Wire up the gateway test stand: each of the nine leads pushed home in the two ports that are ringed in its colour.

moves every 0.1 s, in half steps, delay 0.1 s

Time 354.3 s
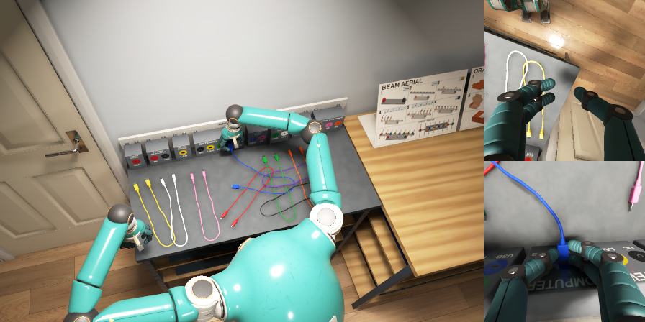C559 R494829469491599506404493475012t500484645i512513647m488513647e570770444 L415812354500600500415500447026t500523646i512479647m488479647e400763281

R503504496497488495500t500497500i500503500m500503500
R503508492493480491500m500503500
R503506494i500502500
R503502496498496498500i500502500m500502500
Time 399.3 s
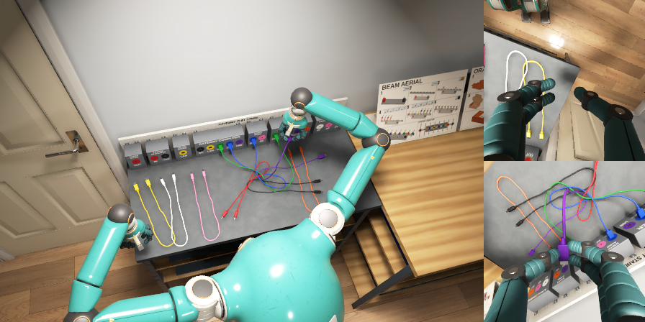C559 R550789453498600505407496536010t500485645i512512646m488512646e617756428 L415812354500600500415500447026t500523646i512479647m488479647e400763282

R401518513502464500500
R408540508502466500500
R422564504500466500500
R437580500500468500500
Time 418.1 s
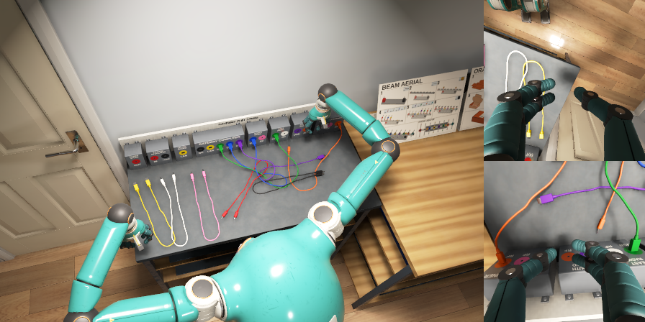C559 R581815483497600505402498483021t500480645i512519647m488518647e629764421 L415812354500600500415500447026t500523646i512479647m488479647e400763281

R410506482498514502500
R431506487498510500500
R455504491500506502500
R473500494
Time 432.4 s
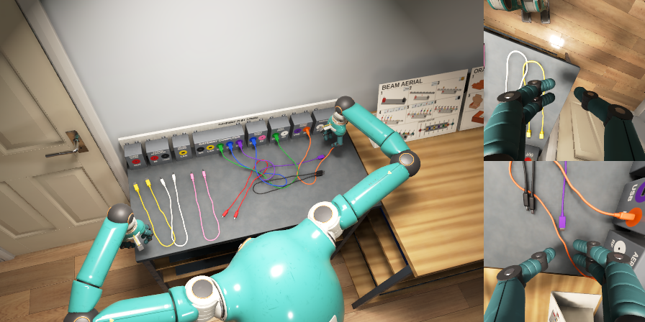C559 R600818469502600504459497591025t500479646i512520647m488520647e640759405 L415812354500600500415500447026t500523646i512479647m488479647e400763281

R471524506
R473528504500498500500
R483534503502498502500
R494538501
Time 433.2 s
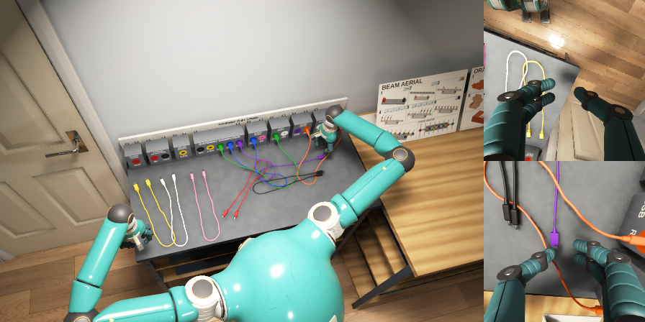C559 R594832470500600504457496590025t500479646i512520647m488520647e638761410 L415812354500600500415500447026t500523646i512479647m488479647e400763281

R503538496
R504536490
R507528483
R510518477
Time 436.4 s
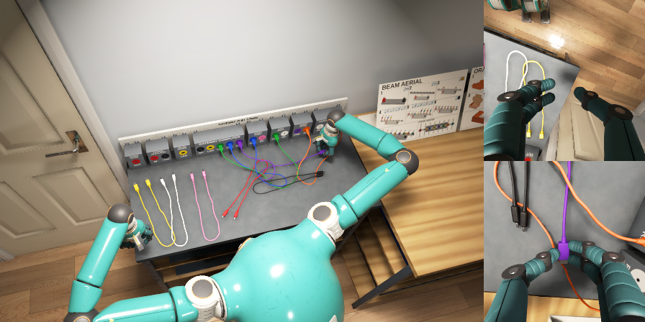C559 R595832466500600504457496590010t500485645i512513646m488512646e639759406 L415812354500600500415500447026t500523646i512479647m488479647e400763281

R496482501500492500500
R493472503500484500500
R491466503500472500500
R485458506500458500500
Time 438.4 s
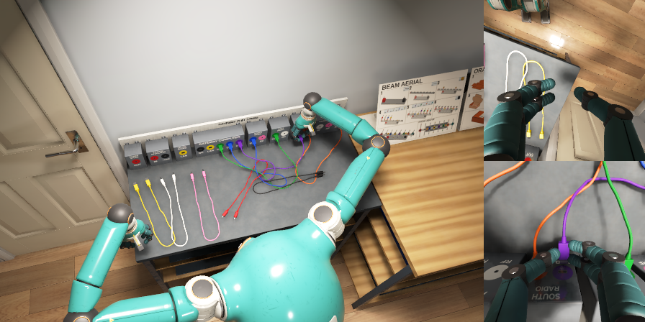C559 R571829483496600501405497467010t500485645i512513646m488512646e624768427 L415812354500600500415500447026t500523646i512479647m488479647e400763281

hold
R500500500
R499500504
R498500510
R498500512498500502500
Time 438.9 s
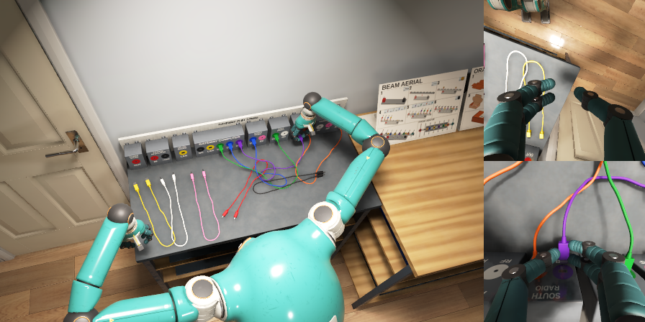C559 R571829483496600502405497468010t500485645i512513646m488512646e623768427 L415812354500600500415500447026t500523646i512479647m488479647e400763281

R498500512
R498500512
R496500512
R496500514
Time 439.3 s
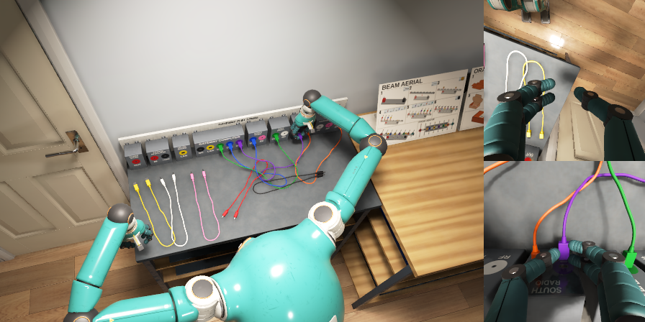C559 R571829486495600501405496468010t500485645i512513646m488512646e622769429 L415812354500600500415500447026t500523646i512479647m488479647e400763281

R496500516
R498500514
R498500512
hold
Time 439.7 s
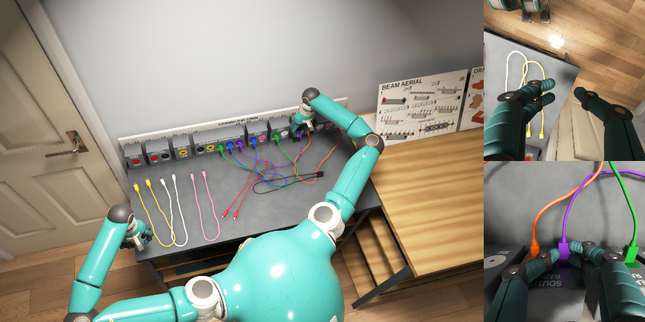C559 R570829488495600500405496468010t500486645i512513646m488512646e619770431 L415812354500600500415500447026t500523646i512479647m488479647e400763281

hold
R499500504t500516493i500488495m500488495
R500500500t500505498i500496499m500496499
Rt500499500i500501500m500501500
R500502498t500498500i500502500m500502500
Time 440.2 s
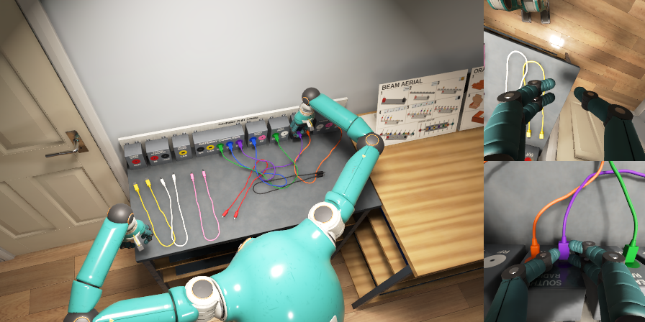C559 R570829488495600500405496468011t500485645i512514646m488512646e620770430 L415812354500600500415500447026t500523646i512479647m488479647e400763281

R503506492502498500500t500497500i500503500m500503500
R506508487504494499500m500503500
R506506489
Rm500503500
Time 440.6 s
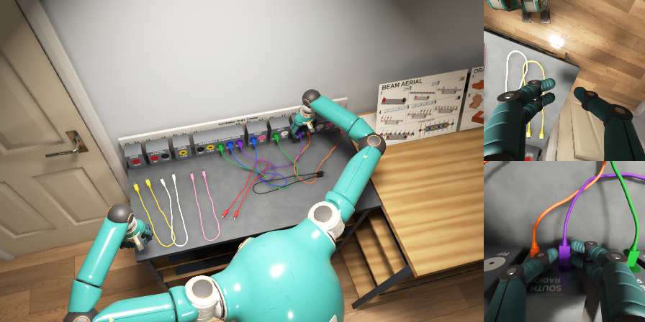C559 R571830487496600502406497466017t500482645i512517646m488515647e621770429 L415812354500600500415500447026t500523646i512479647m488479647e400763281

R500500500i500501500m500503500
Rt500503500i500496500m500495500
Rt500504500m500495500
Ri500496500m500495500
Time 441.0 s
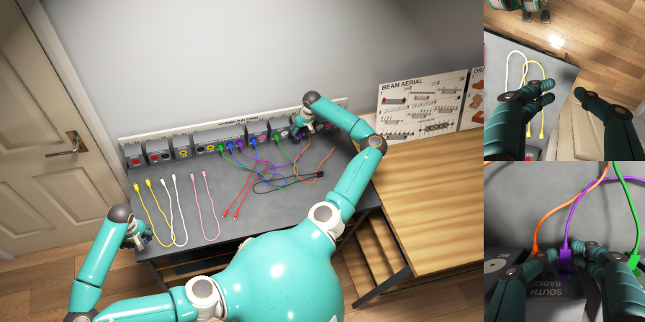C559 R571830486496600502406497465018t500482645i512517646m488517647e622770429 L415812354500600500415500447026t500523646i512479647m488479647e400763281

Rt500504500i500496500m500500499
Rt500504498i500497499m500495498
Rt500514494i500489496m500487495
Rt500522488i500482491m500480491
Rt500523488i500482491m500479491
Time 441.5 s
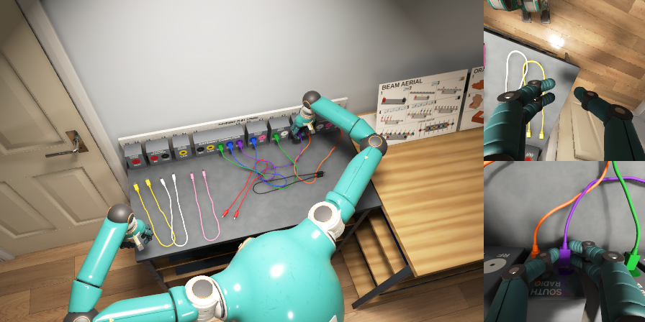C559 R571830486496600502406497465011t500486645i512513646m488514646e622770429 L415812354500600500415500447026t500523646i512479647m488479647e400763281

Ri500482492
Rt500523488m500479491
Ri500482492
R503500507
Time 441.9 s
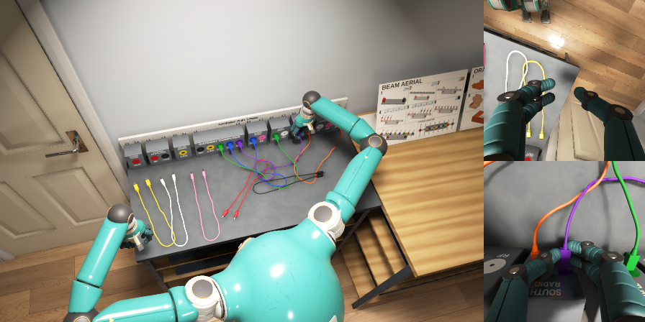C559 R571830486496600502406497465008t500487644i512511646m488513646e622770429 L415812354500600500415500447026t500523646i512479647m488479647e400763281

R504500513
R501500516
R499500518t500521489i500483492m500479491
R499500520
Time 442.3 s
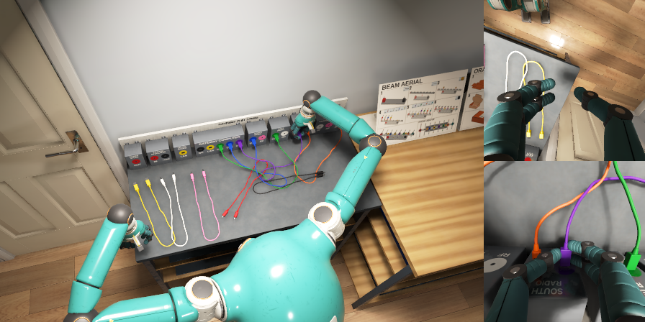C559 R571830486496600501407497465008t500488644i512512646m488514647e621770429 L415812354500600500415500447026t500523646i512479647m488479647e400763281

R499500520t500519490i500483493m500480491
Ri500484493
hold
Rt500519491m500481492
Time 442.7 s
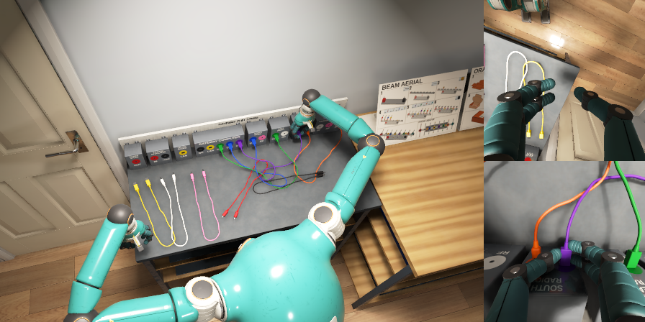C559 R571830487496600501407497465008t500488644i512513646m488514647e620770430 L415812354500600500415500447026t500523646i512479647m488479647e400763281

hold
Rt500518491i500484493
R500500510t500512494i500489495m500487494
R499500504t500500499i500500499m500498498
R500500502t500491501i500507500m500505499
R500500502t500490502i500508501m500506500
Rt500491502i500508501m500506500
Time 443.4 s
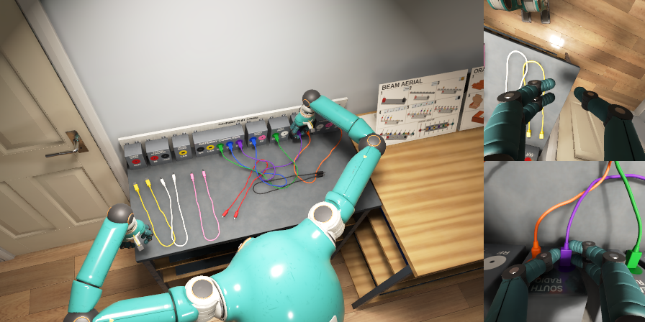C559 R571830487496600502406497465013t500486644i512514646m488516646e621770430 L415812354500600500415500447026t500523646i512479647m488479647e400763281

R498498498t500496501
R501490494i500501500m500501500
R502480488
R499462478
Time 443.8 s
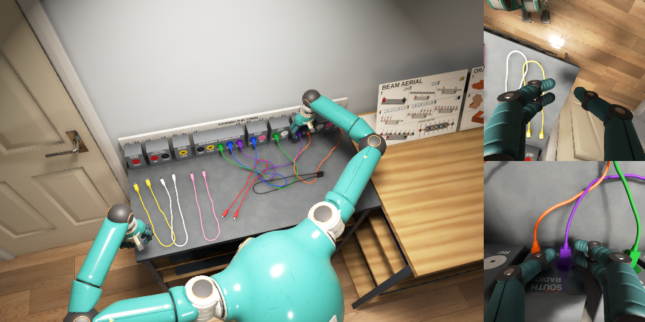C559 R571829487496600502406497465026t500478646i512522647m488521646e621770429 L415812354500600500415500447026t500523646i512479647m488479647e400763281

R493446469t500503500i500497500m500497500
R466442460t500506498i500496499m500497499
R436446454t500502500i500498500m500498500
R410466456498502500500e464492523
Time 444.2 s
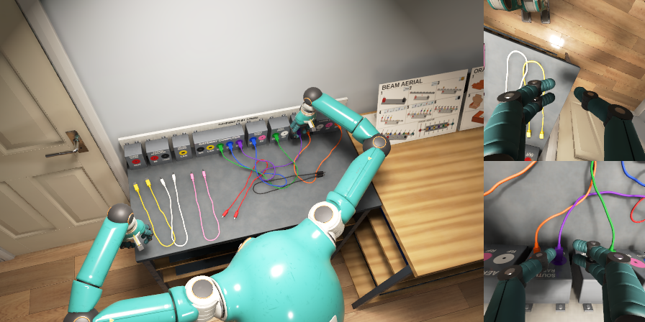C559 R568819480496600503406497465022t500480645i512519646m488519646e623767427 L415812354500600500415500447026t500523646i512479647m488479647e400763281

R393488461
R384500466500502500500
R383502470500504500500
R385502470
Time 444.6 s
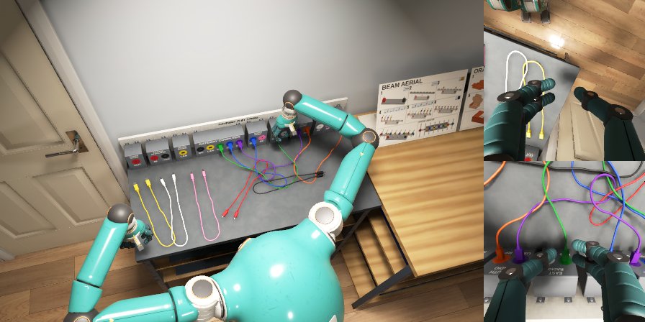C559 R546814472496600503406497467021t500480646i512519647m488518646e612767434 L415812354500600500415500447026t500523646i512479647m488479647e400764281

R386504468500502500500
R384504468500502500500e409502528
R383504470500504500500e404498521
R385502470e401498515
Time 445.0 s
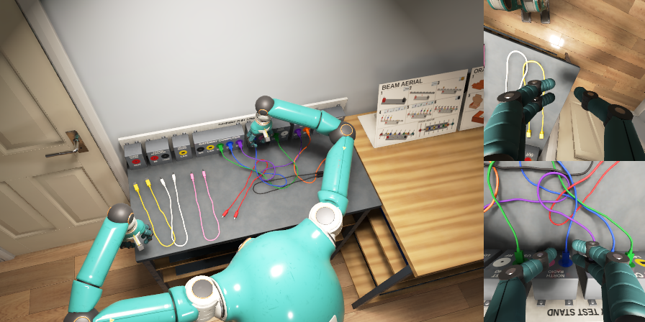C559 R521815465496600502405497469021t500480646i512519647m488518646e593768442 L415812354500600500415500447026t500523646i512479647m488479647e400763281

R386504468
R386504468502502502500
R385502470502504502500
R389504471
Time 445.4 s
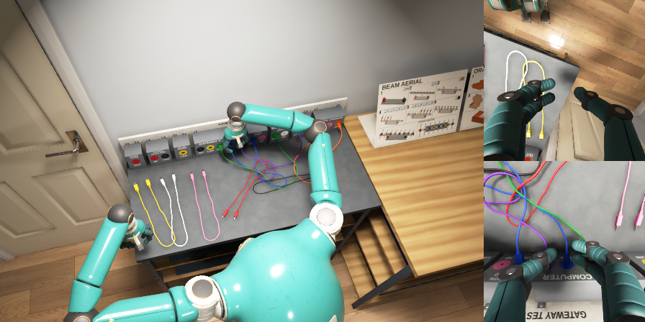C559 R495816458496600503404497471021t500480646i512519647m488518646e570769444 L415812354500600500415500447026t500523646i512479647m488479647e400763281

R395504472
R411502476502502500500e411496474
R430502481e429494475
R452502486e454498481
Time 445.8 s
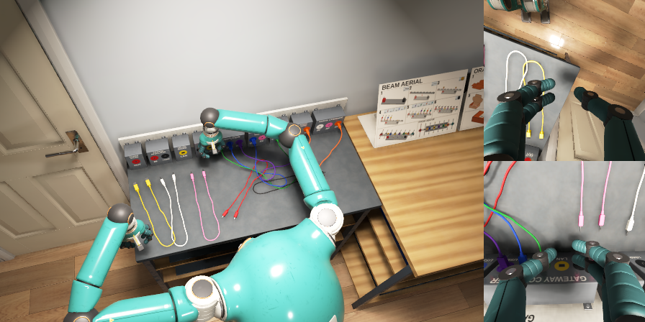C559 R473816452496600503404497472021t500480646i512519647m488518646e547769439 L415812354500600500415500447026t500523646i512479647m488479647e400763281

R471502491
R486500496
hold
hold
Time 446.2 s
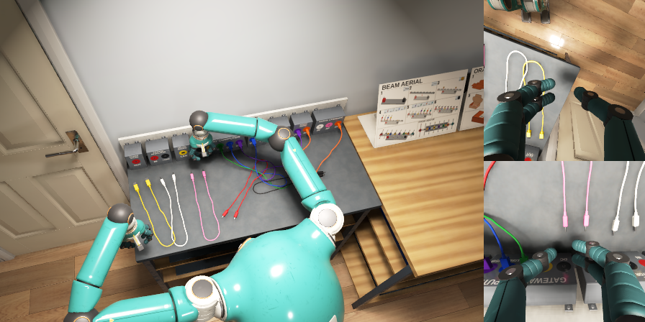C559 R465817449496600503404497473021t500480646i512519647m488518646e540769436 L415812354500600500415500447026t500523646i512479647m488479647e400763281

hold
R501506494
R502512488
R503520480500496500500
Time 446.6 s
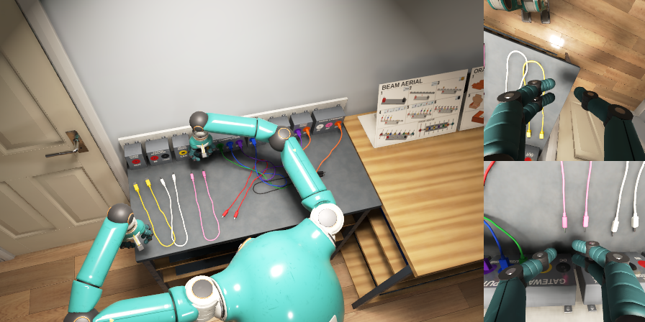C559 R465817448496600503404497472021t500480646i512519647m488518646e540769436 L415812354500600500415500447026t500523646i512479647m488479647e400763281

R502530474498494500500
R502548476498494500500
R503560480498494500500
R502568486498494502500
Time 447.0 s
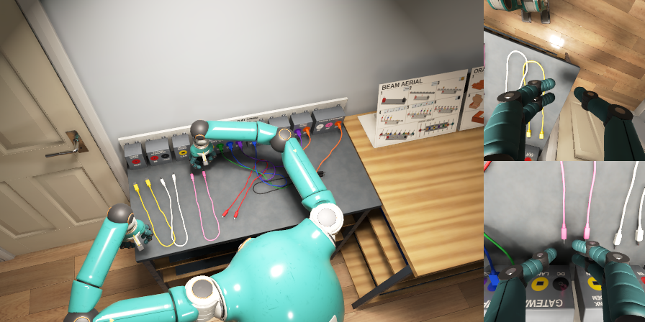C559 R466826444496600502405497469021t500480646i512519647m488518646e542773437 L415812354500600500415500447026t500523646i512479647m488479647e400763281

R501566494
R500558500e502524502
R500548500
R500534500
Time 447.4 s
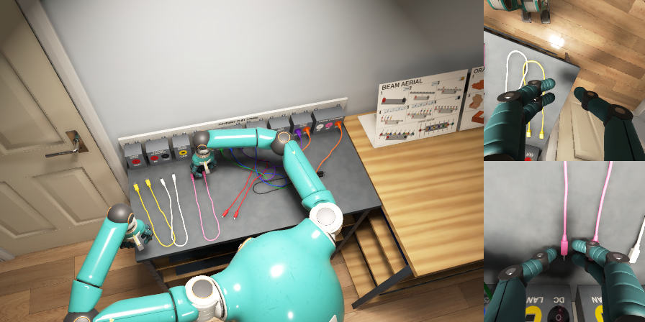C559 R466839442495600501406496467021t500480646i512519647m488518646e543780439 L415812354500600500415500447026t500523646i512479647m488479647e400763281

R500522500
R500508500
hold
hold
